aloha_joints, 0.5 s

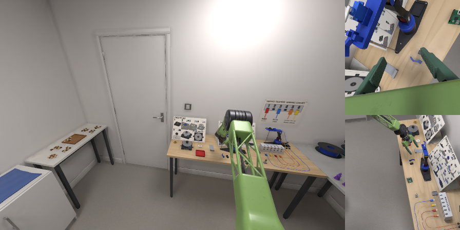R joints 3 65 72 119 -22 103, 1169 -139 151, 49 -35 -80, -75 -64 -17, 89. Torso joints 816. Base. Camera 30 211 970, 89 16 -42, 18 -98 0
[0.054, 1.131, 1.256, 2.081, -0.382, 1.792, 0.85, 0.816, 0.000, 0.000, 0.000]

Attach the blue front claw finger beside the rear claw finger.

[0.033, 1.229, 1.069, 2.397, -0.681, 1.776, 0.85, 0.816, 0.000, 0.000, 0.000]
